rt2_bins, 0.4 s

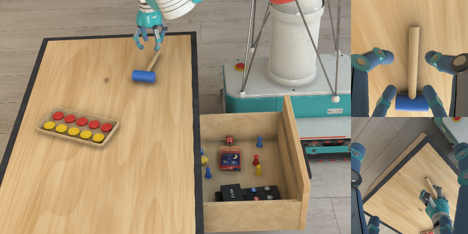R 413 -133 691, 0 0 -100, 0 100 0, 126, tips 0 -73 123, 72 0 123, 0 72 123, -72 0 123. L 481 74 438, 2 0 -100, -86 -51 -2, 55, tips 0 34 123, 34 0 123, 0 -34 123, -34 0 123. Camera 332 1707 1463, 4 -77 -63, -100 -1 -6

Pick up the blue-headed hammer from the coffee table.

0 128 128 128 128 128 128 0 128 128 128 128 128 128 128 128 128 128 128 128 126 127 121 128 128 128 153 128 124 128 124 128 128 128 131 128 131 128 128
